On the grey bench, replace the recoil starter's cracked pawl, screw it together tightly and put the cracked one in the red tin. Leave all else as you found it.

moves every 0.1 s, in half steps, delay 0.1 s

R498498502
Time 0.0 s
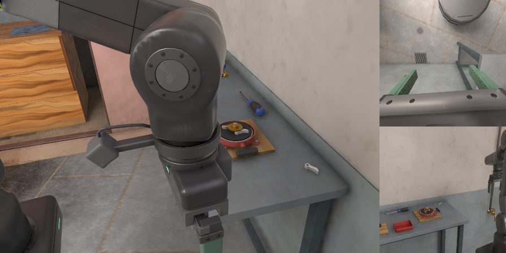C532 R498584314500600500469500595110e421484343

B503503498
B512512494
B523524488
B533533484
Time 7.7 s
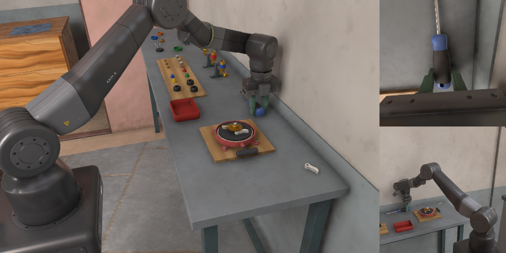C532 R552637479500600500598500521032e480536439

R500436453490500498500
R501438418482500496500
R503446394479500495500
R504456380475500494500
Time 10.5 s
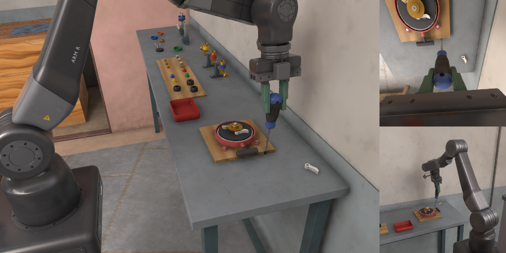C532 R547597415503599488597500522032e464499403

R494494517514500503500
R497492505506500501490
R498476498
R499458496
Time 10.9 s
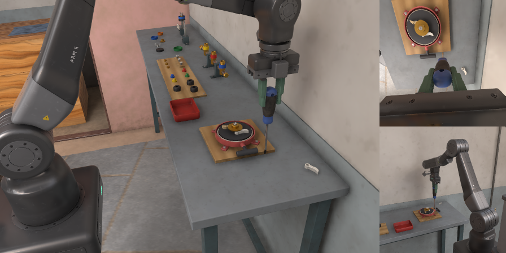C532 R546595420500600500597500522031e463498402

R493438503
R482426515
R461430537
R441446555
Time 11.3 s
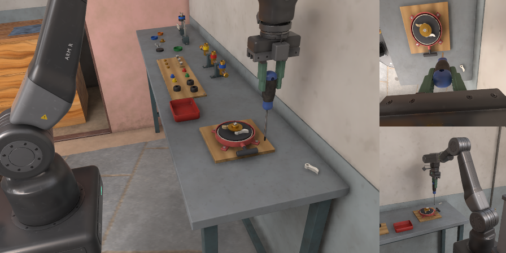C532 R545583422500600500597500522031e459495401

R435460564
R436470560
R449478548
R462484533
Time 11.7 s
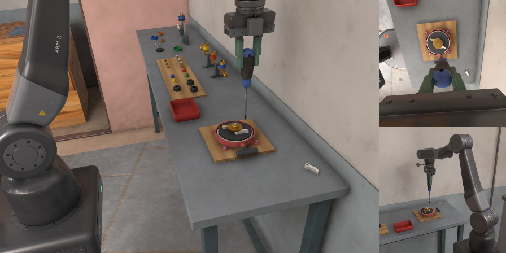C532 R532574435501600500597499522031e448490402

R480496516
R491506504
hold
R498502500
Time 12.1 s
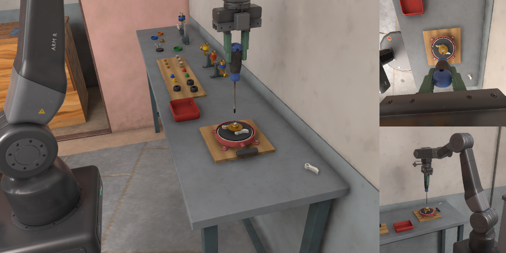C532 R527573440500600500597500522031e445489403

hold
hold
R500516498
R503536497
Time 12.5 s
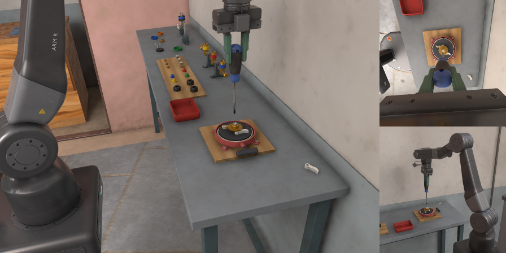C532 R527574440500600500597500522031e445489403

R503536497
R500522498
R496516499
R496512499
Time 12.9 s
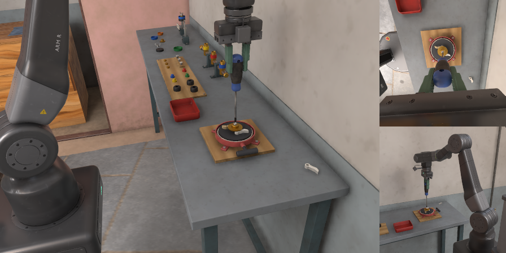C532 R527581440500600500597500522031e447491404

R498506498
hold
hold
hold
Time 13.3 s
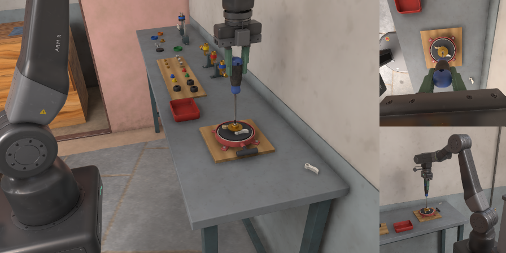C532 R527582440500600500597500522031e448491405

R498502500500472500500
R498502500500440500500
R498502500500414500500
R498502500500396500500
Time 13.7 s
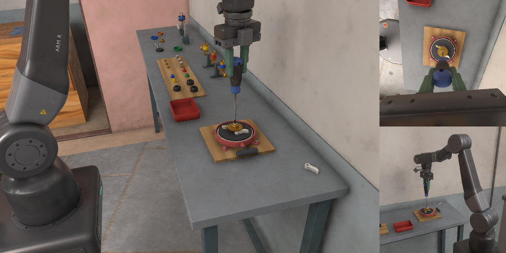C532 R527582440500600500581500559031e448491405

R498502500500388500500
R498502500500386500500
R498502500500386500500
R498502500500386500500
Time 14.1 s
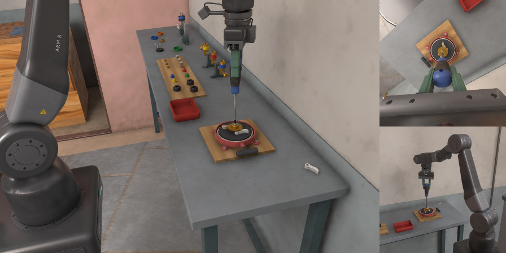C532 R527582440500600500519500598031e448491405

R498502500500386500500
R498502500500386500500
R498502500500386500500
R498502500500386502500
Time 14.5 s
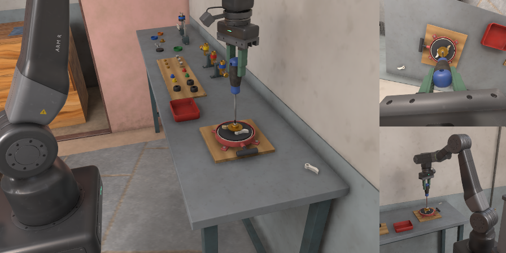C532 R527582440500600500438500578031e448491405

R498502500500386502500
R497502497500386500500
R497502497502386500500
R497502497500386500500
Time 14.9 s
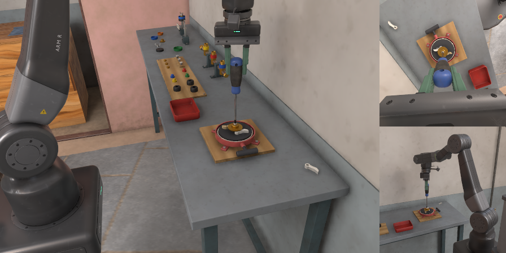C532 R527582440500600500400500492031e448491405

R496502499500386502500
R497502497500386502500
R497502497500386502500
R497502497500386500500
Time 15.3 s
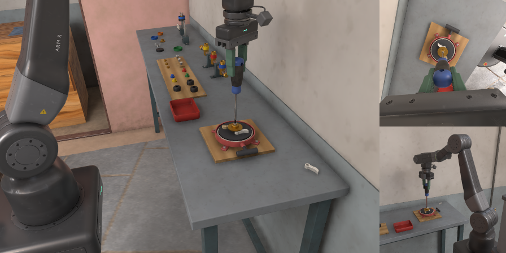C532 R527582440500600500441500419031e448491405

R497502497500386500500
R498502498500390502500
R498502498500406502500
R498502498500426500500
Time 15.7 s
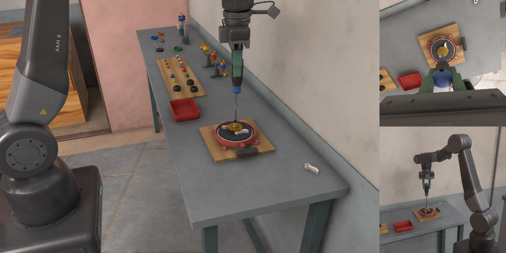C532 R527582440500600500517500401031e448491405

R497502497500458500500
hold
hold
R498492498
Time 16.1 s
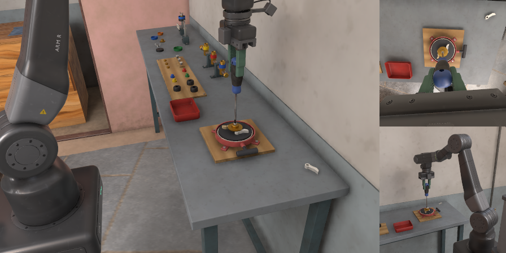C532 R527582440500600500535500406031e448491405

R498484502500502500500
R500476520506516501500
R502480546513536505500
R508496575520560511500
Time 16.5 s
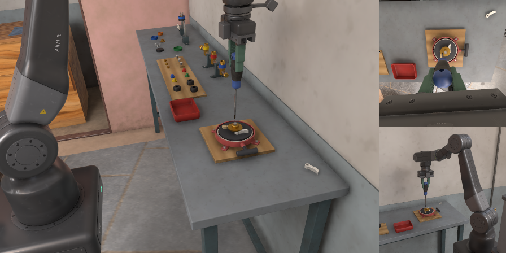C532 R527579443499600503526503403031e447491405

R512512603525580516500
R514520616528588520500
R511524617529588527500
R511526619528588533500
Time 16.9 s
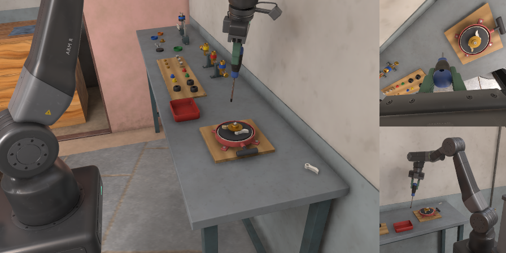C532 R530582466494597524465521409031e453495411

R515530618526586539504
R523540611526582542500
R534548597525576544500
R555558559524556538500
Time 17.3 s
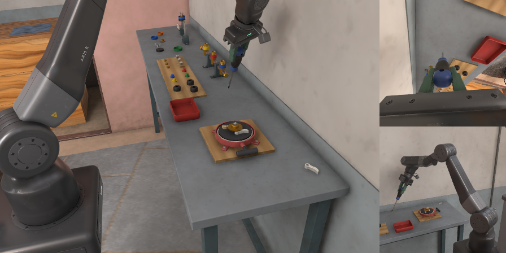C532 R535591492489587548413514453031e463505420

R570566517522536529500
R558560496515522518500
R535550491507510508500
R517540479492504500500
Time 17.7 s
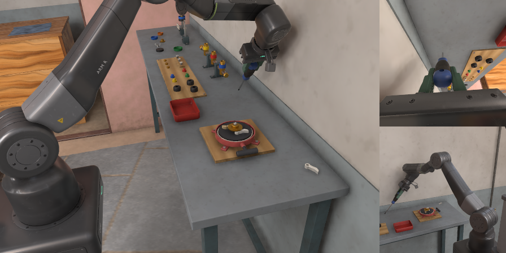C532 R547604497486578561403500478031e477518424

R512538464479502495500
R511554451463500490500
R510566447453500490504
R507574448449500489500
